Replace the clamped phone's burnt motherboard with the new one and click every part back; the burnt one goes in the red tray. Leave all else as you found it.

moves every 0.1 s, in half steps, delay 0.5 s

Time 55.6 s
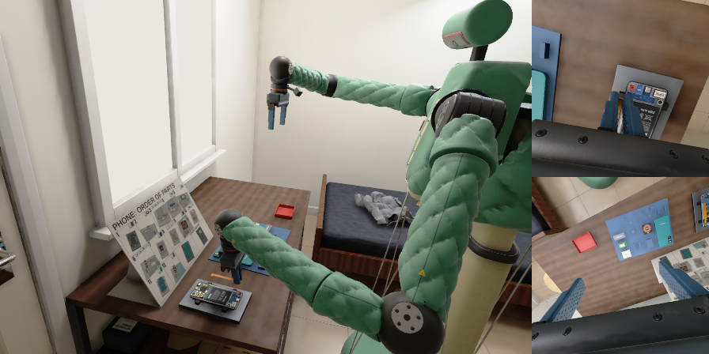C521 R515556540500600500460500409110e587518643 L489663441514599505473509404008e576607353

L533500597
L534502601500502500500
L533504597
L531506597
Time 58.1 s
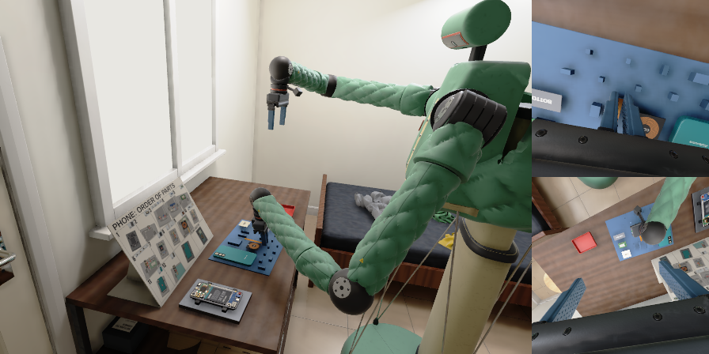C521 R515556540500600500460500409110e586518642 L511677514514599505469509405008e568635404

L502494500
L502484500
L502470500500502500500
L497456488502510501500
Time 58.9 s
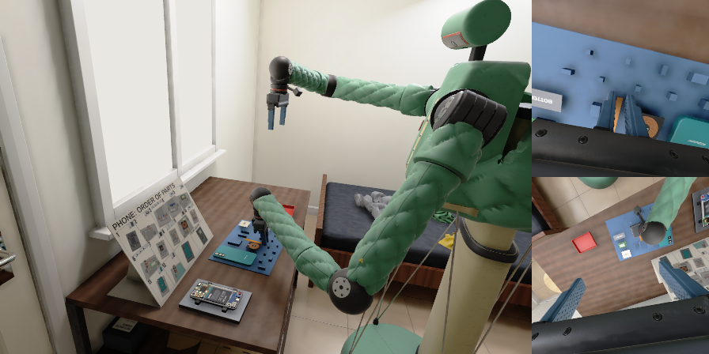C521 R515556540500600500460500409110e586518642 L511675514514599504469508405014e568635404

L473490437503534503528
L473490439503534505500
L473490437503536505500
L472492435503536505500
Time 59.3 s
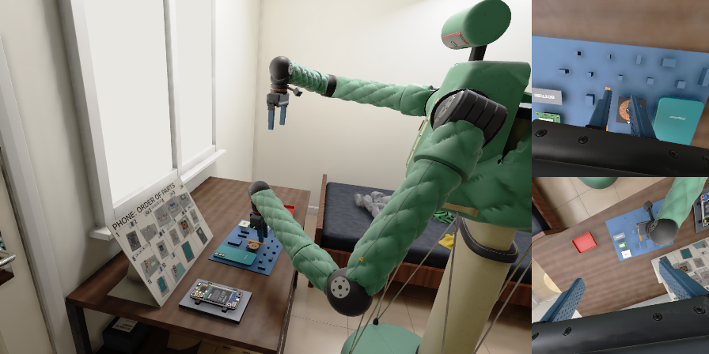C521 R515556540500600500460500409110e586518642 L507667507513599504454509412037e565630398

L471494439503534505500
L471494437503534503500
L470494435503534503500
L473496437503534505500
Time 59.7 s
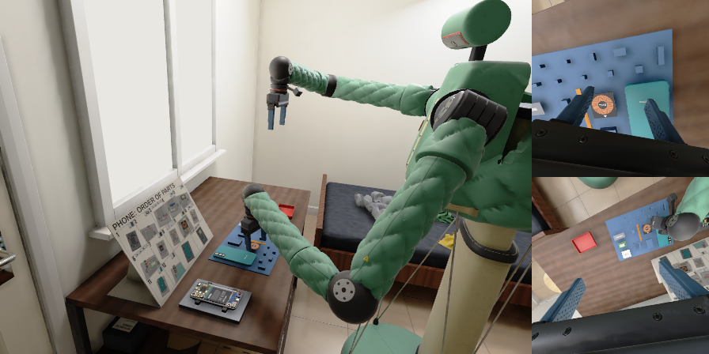C521 R515556540500600500460500409110e586518642 L501665493510599503432509427076e562622385

L473498439503534505500
L473496437503534503500
L471496437503534505500
L471496437505536505500
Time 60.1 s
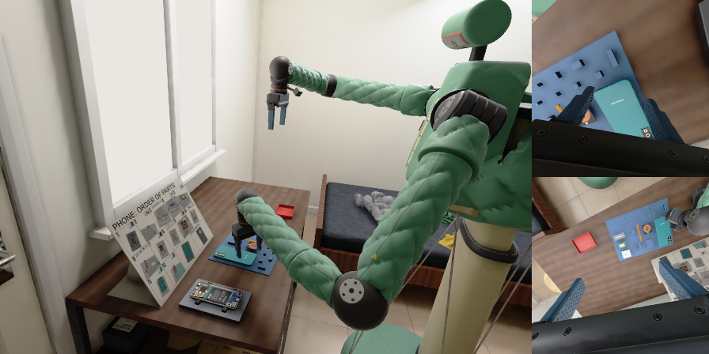C521 R515556540500600500460500409110e586518643 L494665478508600503415509448076e561612373

L473498437505536505500
L473500439503534505500
L473500439503534505500
L473500439503534503500
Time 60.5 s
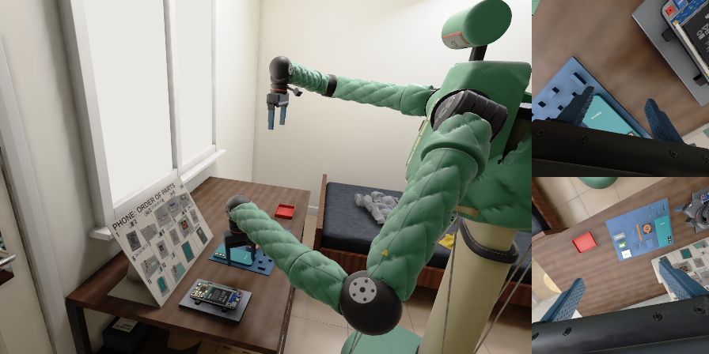C521 R515556540500600500460500409110e586518643 L488665464506600504404507473076e561603362

L473504439503532503500
L478510450503528505500
L485512462501522504500
L493510481500512502500
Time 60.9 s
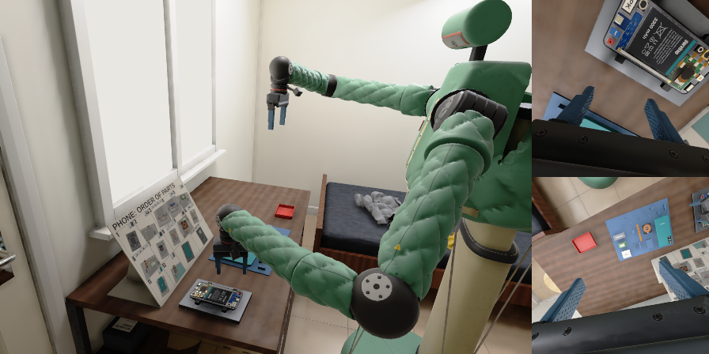C521 R515556540500600500460500409110e587518643 L481665450503600506400503500076e562594353

L499504494
L502500500
hold
hold
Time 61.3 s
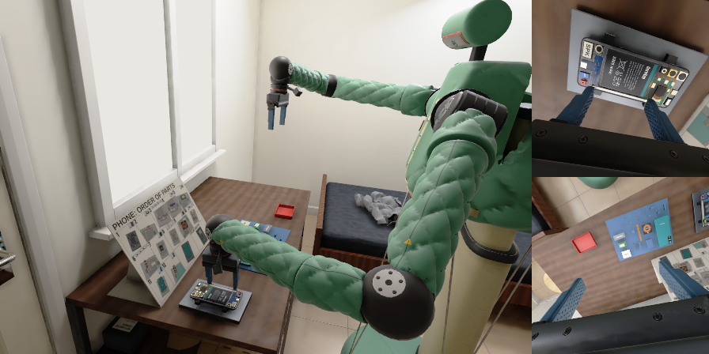C521 R515556540500600500460500409110e587518643 L476668438502600508403500523076e564587347

L502500500
L502504500500502500500
L502506501
L502504501
L502502501
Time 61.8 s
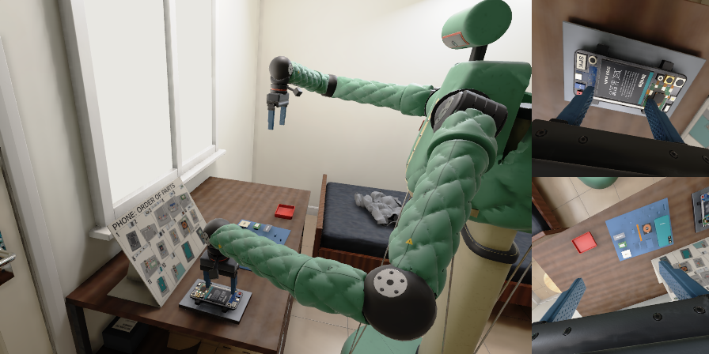C521 R515556540500600500460500409110e587518643 L475669436502600508403500526076e564587346

L502500501
hold
hold
L502496500500500500479
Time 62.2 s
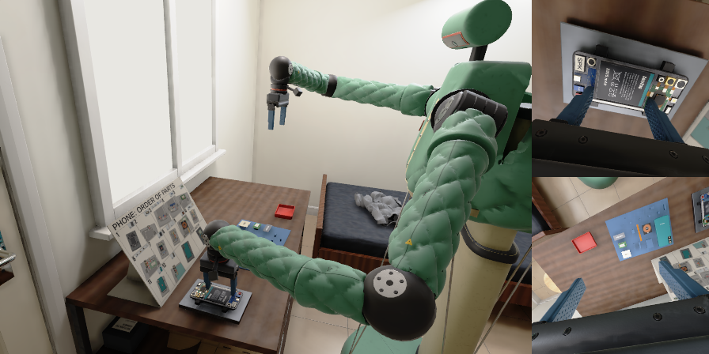C521 R515556540500600500460500409110e587518643 L475671436502600508404500527076e564587346

hold
hold
hold
hold
hold
